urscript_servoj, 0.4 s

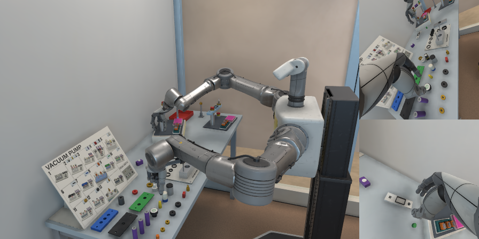R joints 94 53 -93 95 65 -67 85, 772 -186 927, -3 1 -100, 97 -24 -3, 46, tips 14 20 134, 25 82 135, 7 82 135, -11 43 71. L joints 55 97 -51 120 112 -50 -20, 545 377 932, 0 0 -100, -59 81 0, 18, tips 15 -27 134, 17 -75 135, 7 -47 80, -11 -44 71. Torso joints 598. Base. Camera 145 1240 1583, 31 -88 -36, -95 -31 -5
servoj([1.6384, 0.9190, -1.6301, 1.6634, 1.1373, -1.1649, 1.4892]) # right
rq_move(142) # right
set_thumb([0.014, 0.020, 0.134]) # right
set_index([0.025, 0.082, 0.135]) # right
set_middle([0.007, 0.082, 0.135]) # right
set_ring([-0.011, 0.043, 0.071]) # right
servoj([0.9585, 1.6967, -0.8933, 2.1020, 1.9586, -0.8774, -0.3519]) # left
rq_move(211) # left
set_thumb([0.015, -0.027, 0.134]) # left
set_index([0.017, -0.075, 0.135]) # left
set_middle([0.007, -0.047, 0.080]) # left
set_ring([-0.011, -0.044, 0.071]) # left
set_torso([0.598])
set_base([0.000, 0.000, 0.0000])

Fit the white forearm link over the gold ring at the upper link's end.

servoj([1.5552, 0.7714, -1.6695, 1.5420, 1.0223, -1.0190, 1.4564]) # right
set_thumb([0.013, 0.020, 0.134]) # right
set_index([0.025, 0.082, 0.136]) # right
set_ring([-0.011, 0.043, 0.072]) # right
servoj([0.9601, 1.6979, -0.8919, 2.1026, 1.9610, -0.8790, -0.3513]) # left
rq_move(210) # left
set_index([0.017, -0.075, 0.136]) # left
set_torso([0.597])
set_base([0.000, 0.000, 0.0002])
